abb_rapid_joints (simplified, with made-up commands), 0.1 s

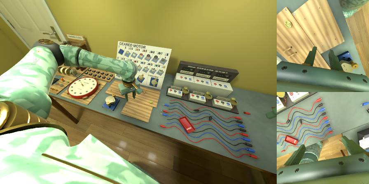R joints 96 57 -75 90 135 -129 80, 519 -355 232, 0 0 -100, 0 -100 0, 110. L joints 100 55 -110 114 109 -87 -38, 434 259 78, -1 0 -100, -83 55 1, 37. Torso joints 307. Base. Camera 147 39 533, 58 33 -74, 49 -87 0
T_ROB_R: MoveAbsJ [96.2,56.6,-75.5,90.4,135.1,-128.9,79.9], v10, fine, tool0;
T_ROB_R: g_MoveTo 110.0;
T_ROB_L: MoveAbsJ [100.1,55.2,-109.7,114.4,109.1,-87.2,-38.3], v10, fine, tool0;
T_ROB_L: g_MoveTo 37.4;
Set_torso [306.9];
Set_base [0.0,0.0,0.0];

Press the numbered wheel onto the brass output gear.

T_ROB_L: MoveAbsJ [100.0,45.4,-108.9,106.5,111.2,-86.3,-27.8], v400, fine, tool0;
Set_base [0.1,0.0,0.0];
